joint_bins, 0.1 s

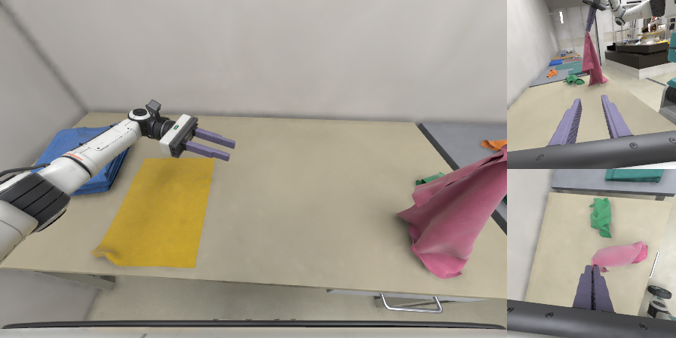R joints 69 88 -27 122 -89 111 118, 369 -443 1183, 39 -15 -91, -92 -7 -39, 3. L joints 60 29 -62 48 142 -89 -98, 525 72 1002, -25 -95 -18, -97 25 0, 40. Torso joints 405. Base. Head 0 50. Camera 147 0 1370, 64 0 -77, 0 -100 0

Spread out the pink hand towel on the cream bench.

166 125 90 127 131 127 126 10 129 129 126 130 130 129 128 79 127 128 128 128 128 128
